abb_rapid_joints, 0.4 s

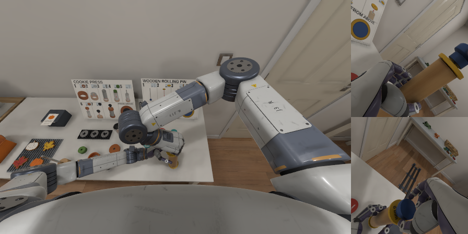R joints 89 -5 -101 111 -80 114 25, 305 11 302, 0 -1 -100, 6 -100 1, 31, tips 15 14 124, 15 79 125, 6 43 74, -10 40 66, -21 39 59. L joints 24 45 -80 93 -3 38 121, 309 12 162, -50 -86 -4, -86 50 -2, 41, tips 15 -16 124, 21 -71 126, 4 -72 125, -11 -72 122, -27 -68 109. Torso joints 906. Base. Head 0 54. Camera 122 0 768, 58 0 -81, 0 -100 0
T_ROB_R: MoveAbsJ [88.5,-5.1,-101.5,110.5,-80.1,114.2,24.9], vmax, fine, tool0;
T_ROB_R: g_MoveTo 31.5;
T_ROB_R: Set_thumb [15.0,14.5,124.3];
T_ROB_R: Set_index [15.1,78.7,125.0];
T_ROB_R: Set_middle [6.3,43.3,73.9];
T_ROB_R: Set_ring [-9.7,40.2,65.7];
T_ROB_R: Set_little [-21.2,39.1,59.2];
T_ROB_L: MoveAbsJ [23.9,45.5,-80.1,93.4,-2.7,38.0,120.7], vmax, fine, tool0;
T_ROB_L: g_MoveTo 40.6;
T_ROB_L: Set_thumb [15.3,-15.7,124.3];
T_ROB_L: Set_index [21.4,-71.0,125.7];
T_ROB_L: Set_middle [4.3,-71.6,124.6];
T_ROB_L: Set_ring [-11.3,-72.0,121.6];
T_ROB_L: Set_little [-27.4,-67.9,108.7];
Set_torso [906.3];
Set_base [0.0,0.0,0.0];
Set_head [-0.1,54.4];

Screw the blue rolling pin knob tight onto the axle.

T_ROB_R: MoveAbsJ [89.2,-5.9,-102.2,112.7,-83.1,114.5,19.8], vmax, fine, tool0;
T_ROB_R: Set_thumb [14.8,14.6,124.3];
T_ROB_R: Set_index [15.1,78.4,125.0];
T_ROB_R: Set_middle [6.3,43.3,74.0];
T_ROB_R: Set_ring [-9.7,40.1,65.7];
T_ROB_R: Set_little [-21.0,39.1,59.3];
T_ROB_L: MoveAbsJ [23.9,45.4,-80.2,93.0,-2.7,38.0,120.7], vmax, fine, tool0;
T_ROB_L: g_MoveTo 25.9;
T_ROB_L: Set_thumb [13.7,-47.8,116.3];
T_ROB_L: Set_index [20.6,-54.2,121.1];
T_ROB_L: Set_middle [3.6,-62.5,121.6];
T_ROB_L: Set_ring [-11.2,-67.5,120.6];
T_ROB_L: Set_little [-27.8,-66.8,108.6];
Set_base [0.0,-0.1,0.0];
